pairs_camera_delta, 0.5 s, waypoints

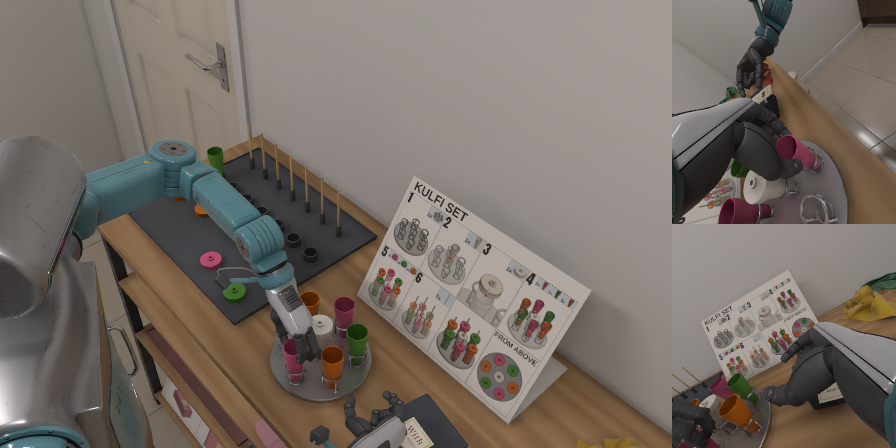R 57 294 1079, -19 -36 91, 98 -12 15, 29, tips 15 16 124, 15 77 125, 6 43 74. L -78 231 1197, 0 75 66, -66 -50 56, 35, tips 15 -21 124, 21 -70 125, 4 -71 125. Base. Camera 1083, 1 -74 -67

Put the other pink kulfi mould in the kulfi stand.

R: position x=+0 y=+0 z=+0 grip=-1 thumb thumb_x=+1 thumb_y=+1 thumb_z=+0 index index_x=+0 index_y=+0 index_z=+0 middle middle_x=+0 middle_y=+0 middle_z=+0 | L: position x=+0 y=+5 z=+5 grip=-2 thumb thumb_x=+0 thumb_y=+0 thumb_z=+0 index index_x=+0 index_y=+0 index_z=+0 middle middle_x=+0 middle_y=+0 middle_z=+0
